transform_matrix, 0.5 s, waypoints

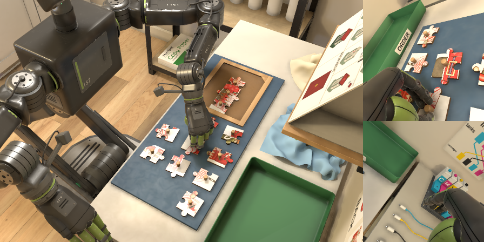R 441 -449 226, 0 0 -100, 100 0 0, 96, tips 15 -12 123, 21 106 124, 4 106 125, -13 107 122, -28 104 102. L 466 2 35, 0 0 -100, -74 68 0, 11, tips 15 -33 124, 24 -57 126, 7 -61 125, -9 -40 66, -22 -40 59. Base. Camera 792 -642 1010, -32 55 -77, 86 50 0
right matrix: 0.000 1.000 -0.002 0.441 1.000 0.000 0.002 -0.449 0.002 -0.002 -1.000 0.226; gripper: 0.096; thumb: 0.015 -0.012 0.123; index: 0.021 0.106 0.124; middle: 0.004 0.106 0.125; ring: -0.013 0.107 0.122; little: -0.028 0.104 0.102
left matrix: -0.678 -0.735 -0.005 0.466 -0.735 0.678 -0.001 0.002 0.004 0.002 -1.000 0.035; gripper: 0.011; thumb: 0.015 -0.033 0.124; index: 0.024 -0.057 0.126; middle: 0.007 -0.061 0.125; ring: -0.009 -0.040 0.066; little: -0.022 -0.040 0.059
base: 0.000 0.000 0.000

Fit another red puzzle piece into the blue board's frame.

right matrix: 0.000 1.000 -0.002 0.441 1.000 0.000 0.002 -0.449 0.002 -0.002 -1.000 0.227
left matrix: -0.678 -0.735 -0.005 0.466 -0.735 0.678 -0.001 0.002 0.004 0.003 -1.000 0.038; gripper: 0.005; thumb: 0.015 -0.037 0.123; index: 0.023 -0.052 0.125; middle: 0.006 -0.058 0.125; ring: -0.009 -0.040 0.064; little: -0.021 -0.040 0.058
